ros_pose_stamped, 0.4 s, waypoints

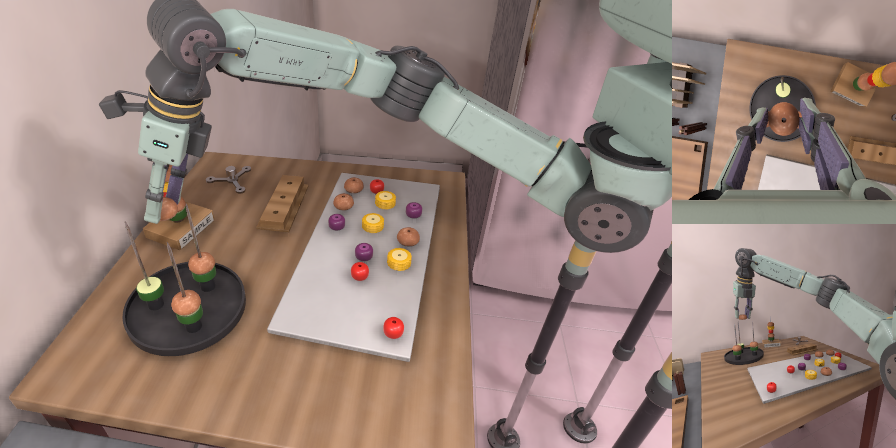R 884 -94 225, 35 -7 -93, -21 -98 0, 40. Base. Camera 730 498 613, -13 -77 -62, -98 18 -2
pose: {position: {x: 0.8840, y: -0.0941, z: 0.2245}, orientation: {x: 0.977, y: -0.105, z: 0.183, w: 0.018}}
gripper: {position: 0.0402}
base: {forward: 0.0000, left: 0.0000, turn_left: 0.000}

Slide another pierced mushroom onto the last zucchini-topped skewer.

pose: {position: {x: 0.9426, y: -0.1049, z: 0.2238}, orientation: {x: 0.982, y: -0.005, z: 0.189, w: 0.000}}
gripper: {position: 0.0393}
